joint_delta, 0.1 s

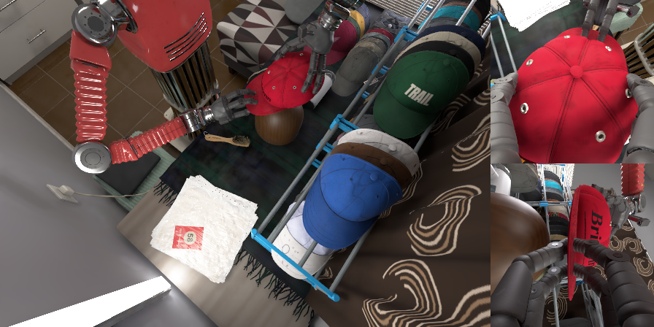R joints 49 55 -89 126 -90 -37 135, 448 -41 210, 62 75 23, -16 -16 97, 0, tips 19 -4 145, 18 4 145, -18 3 145, -18 -5 146. L joints 107 36 -94 89 -55 74 -153, 530 62 301, -15 -50 -85, -92 38 -7, 126, tips 21 71 146, 18 -71 147, -18 -84 142, -18 87 141. Torso joints 372. Camera 734 -422 902, -22 24 -94, 79 62 -3

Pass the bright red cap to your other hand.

R498504499501499498497501t500526482i500462470m500464473r500539470 L503498499494500508499501t496504501i500496500m500515507r500491502
